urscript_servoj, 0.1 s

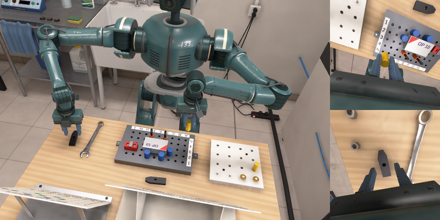R joints 104 75 -123 111 -94 70 24, 388 -375 25, 1 0 -100, -22 98 0, 47. L joints 86 40 -78 123 -87 100 -90, 353 121 153, 0 1 -100, 11 -99 -1, 19. Torso joints 418. Base. Camera 1059 107 874, -72 -9 -68, -16 99 5
servoj([1.8118, 1.3102, -2.1489, 1.9444, -1.6472, 1.2204, 0.4128]) # right
rq_move(147) # right
servoj([1.5009, 0.6895, -1.3615, 2.1515, -1.5232, 1.7447, -1.5687]) # left
rq_move(211) # left
set_torso([0.418])
set_base([0.000, 0.000, 0.0000])

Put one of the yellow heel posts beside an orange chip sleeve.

servoj([1.5004, 0.5106, -1.3821, 2.1135, -1.5405, 1.7352, -1.4629]) # left
rq_move(255) # left
